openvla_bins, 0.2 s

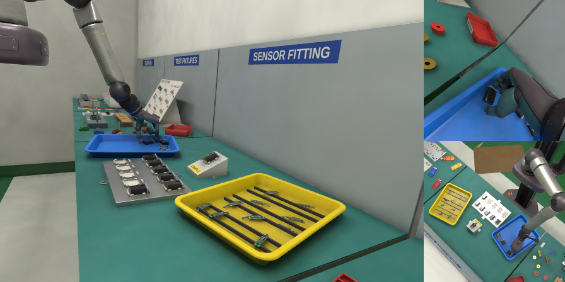R -269 -9 1130, -2 96 26, 78 -15 61, 36, tips 15 12 125, 15 82 125, 6 44 74, -10 40 66, -22 39 59. Base. Camera 1096, 7 -97 -23

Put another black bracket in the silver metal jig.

128 129 128 128 128 128 96 128 128 128 128 128 128 128 128 128 128 128 128 128 128 128 128 128 128
